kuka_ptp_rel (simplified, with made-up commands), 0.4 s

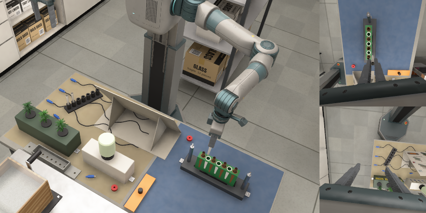R joints 113 59 -90 117 -71 101 -120, 495 -322 439, 0 0 -100, 0 100 0, 90. L joints 95 77 -95 85 92 -89 -69, 542 629 271, 0 -1 -100, 98 21 -1, 12. Torso joints 812. Base. Camera 1415 825 1414, -59 -31 -74, -54 84 7

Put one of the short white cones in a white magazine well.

R: PTP_REL {A1 -0.08, A2 0.01, A3 -0.05, A4 0.01, A5 -0.09, A6 -0.08, A7 -0.03}
L: PTP_REL {A1 -3.57, A2 1.47, A3 -0.67, A4 -10.47, A5 0.52, A6 3.68, A7 -14.94}
L: GRIP(9.3)
